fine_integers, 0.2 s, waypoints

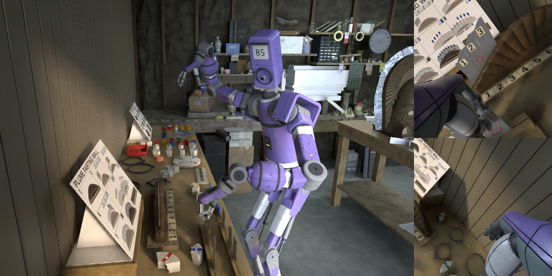R 333 -371 543, 0 0 -100, 100 0 0, 96, tips 15 -12 123, 21 106 124, 4 106 125, -13 107 122. L 533 274 101, 8 -2 -100, -95 30 -8, 0, tips 15 -39 124, 24 -51 126, 6 -51 125, -10 -40 65. Base. Camera 986 1230 737, -41 -87 -28, -90 43 1
33320,-37072,54331,22215,22211,109,9600,1498,-1205,12306,2110,10566,12424,395,10633,12532,-1254,10669,12163,53313,27370,10145,-18297,24868,-976,0,1521,-3926,12433,2427,-5057,12584,634,-5095,12529,-982,-4049,6501,0,0,0

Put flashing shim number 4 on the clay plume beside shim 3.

33278,-37077,54319,22215,22210,113,9600,1492,-1200,12307,2112,10562,12425,393,10631,12533,-1256,10666,12164,53320,27363,12086,-18288,24855,-999,0,1821,-6377,11331,2008,-3665,11985,512,-3895,11826,-982,-4048,6203,-4,1,0
